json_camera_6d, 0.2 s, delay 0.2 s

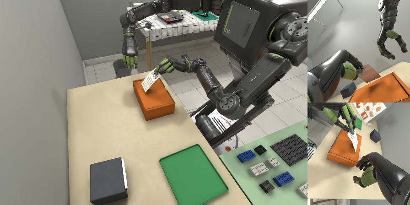R -105 -210 875, -1 66 76, 11 75 -65, 30, tips 14 25 124, 21 70 126, 4 69 125, -13 70 122, -28 73 109. L 19 -148 779, -84 53 13, 43 49 76, 0, tips 15 -41 123, 24 -51 126, 6 -52 125, -10 -42 56, -22 -41 51. Base. Camera 1415, 1 -69 -73
{"right": {"position": [-0.105, -0.210, 0.875], "rotation": [0.994, -0.073, 0.082, 0.109, 0.752, -0.651], "gripper": 0.030, "thumb": [0.014, 0.025, 0.124], "index": [0.021, 0.070, 0.126], "middle": [0.004, 0.069, 0.125], "ring": [-0.013, 0.070, 0.122], "little": [-0.028, 0.073, 0.109]}, "left": {"position": [0.019, -0.148, 0.779], "rotation": [-0.342, -0.692, 0.636, 0.431, 0.485, 0.761], "gripper": 0.000, "thumb": [0.015, -0.041, 0.123], "index": [0.024, -0.051, 0.126], "middle": [0.006, -0.052, 0.125], "ring": [-0.010, -0.042, 0.056], "little": [-0.022, -0.041, 0.051]}, "base": [0.000, 0.000, 0.000]}

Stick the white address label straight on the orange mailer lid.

{"right": {"position": [-0.098, -0.196, 0.863], "rotation": [0.994, -0.073, 0.082, 0.109, 0.753, -0.649], "gripper": 0.031, "thumb": [0.015, 0.024, 0.124], "index": [0.021, 0.070, 0.126], "middle": [0.004, 0.069, 0.125], "ring": [-0.013, 0.070, 0.122], "little": [-0.028, 0.073, 0.109]}, "left": {"position": [0.011, -0.127, 0.792], "rotation": [-0.352, -0.710, 0.610, 0.416, 0.465, 0.782], "gripper": 0.000, "thumb": [0.017, -0.055, 0.118], "index": [0.021, -0.042, 0.122], "middle": [0.006, -0.045, 0.121], "ring": [-0.011, -0.042, 0.056], "little": [-0.021, -0.041, 0.052]}, "base": [0.000, 0.000, 0.000]}
